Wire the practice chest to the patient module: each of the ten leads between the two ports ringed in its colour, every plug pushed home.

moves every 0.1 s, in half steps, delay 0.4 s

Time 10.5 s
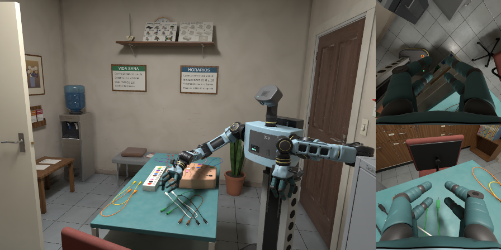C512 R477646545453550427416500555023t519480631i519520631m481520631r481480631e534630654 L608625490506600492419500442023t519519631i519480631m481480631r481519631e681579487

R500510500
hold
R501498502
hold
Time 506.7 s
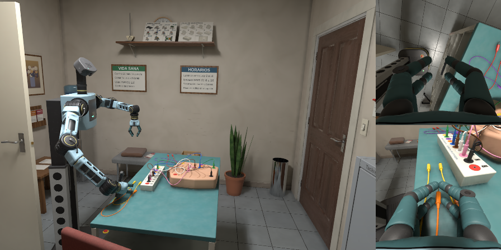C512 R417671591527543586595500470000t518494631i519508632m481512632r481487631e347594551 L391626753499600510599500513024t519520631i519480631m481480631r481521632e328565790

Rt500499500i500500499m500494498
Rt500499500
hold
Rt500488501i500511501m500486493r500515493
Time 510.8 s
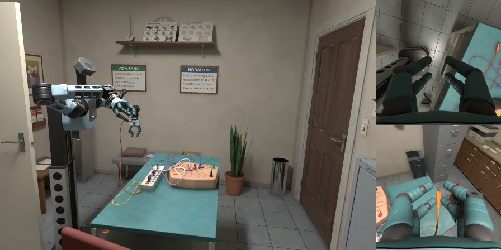C512 R432552549564548441439486422018t518483631i519517631m481511631r481489631e328529542 L391627753499600510599500513024t519520631i519480631m481480631r481521632e328565790

R587436413486534471500e587486530
R583452413489522478500e574500525
R571466417e554496522
R555472429
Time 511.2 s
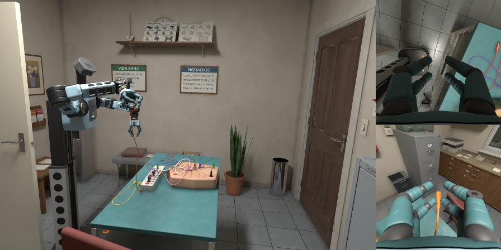C512 R440538538552535422419492442018t518483631i519517631m481511631r481489631e346531542 L391626753499599510599500513024t519520631i519480631m481480631r481521632e328565790

R541476445
R524482462
hold
hold
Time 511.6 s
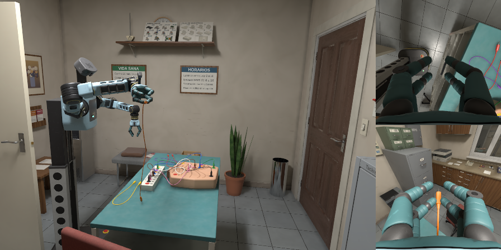C512 R456528522542523412410499457018t518483631i519517631m481511631r481489631e360528548 L391626753499600510599500513024t519520631i519480631m481480631r481521632e328565790

hold
hold
hold
hold
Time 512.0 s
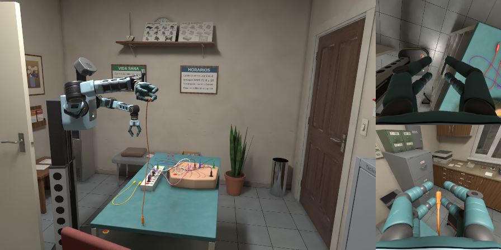C512 R461525516543522412410500456018t518483631i519517631m481511631r481489631e363525550 L391626753499600510599500513024t519520631i519480631m481480631r481521632e328565790

hold
hold
hold
hold
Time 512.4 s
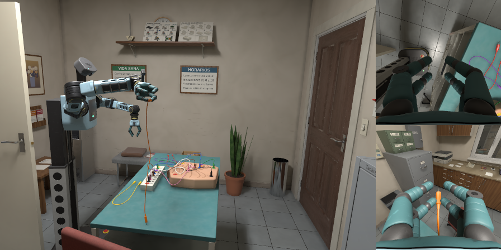C512 R461525516543522412410500456018t518483631i519517631m481511631r481489631e363526550 L391626753499600510599500513024t519520631i519480631m481480631r481521632e328565790

R494498499
hold
hold
hold
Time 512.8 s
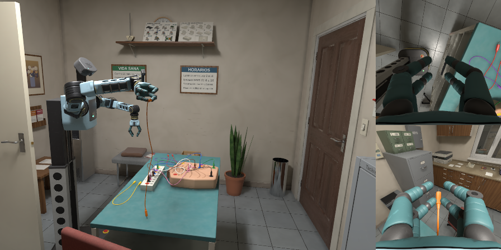C512 R461525516543522412410500456018t518483631i519517631m481511631r481489631e363526550 L391626753499600510599500513024t519520631i519480631m481480631r481521632e328565790

hold
hold
hold
hold
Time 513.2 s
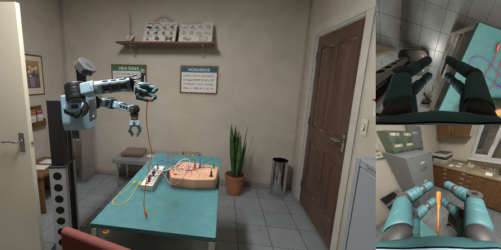C512 R461525516543522412410500456018t518483631i519517631m481511631r481489631e363526550 L391626753499600510599500513024t519520631i519480631m481480631r481521632e328565790

hold
hold
hold
hold
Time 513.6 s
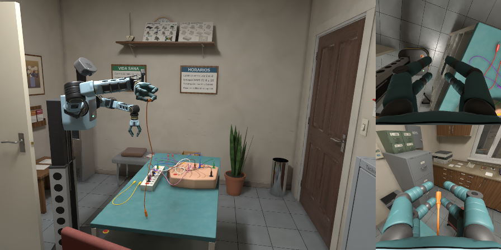C512 R461525516543522412410500456018t518483631i519517631m481511631r481489631e363526550 L391626753499600510599500513024t519520631i519480631m481480631r481521632e328565790

hold
hold
hold
hold
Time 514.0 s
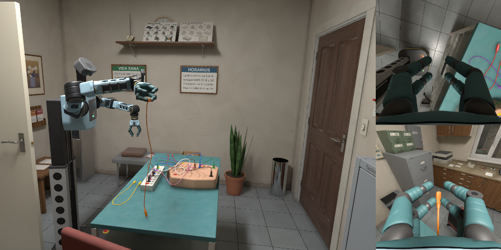C512 R461525516543522412410500456018t518483631i519517631m481511631r481489631e363526550 L391626753499600510599500513024t519520631i519480631m481480631r481521632e328565790

R499510516502498503500
R502524533504494509500
R507540557509490518500
R511552574512486526500
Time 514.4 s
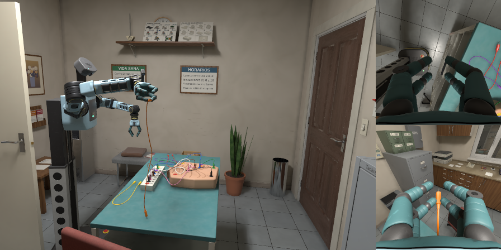C512 R461525516543522412410500456018t518483631i519517631m481511631r481489631e363526550 L391626753499600510599500513024t519520631i519480631m481480631r481521632e328565790

R514566592516478535500
R516578605518470541500
R518584614520462547500
R517588617523456550500
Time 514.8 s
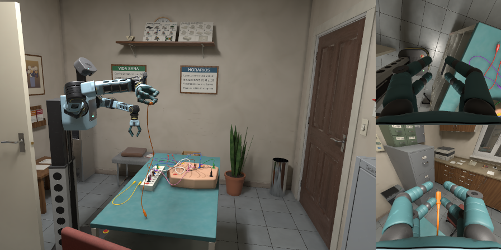C512 R462530522544528415412495453018t518483631i519517631m481511631r481489631e363526550 L391626753499599510599500513024t519520631i519480631m481480631r481521632e328565790

R517588617524452549500
R518590618524448549500
R518588618526444545500
R518588618527440542500
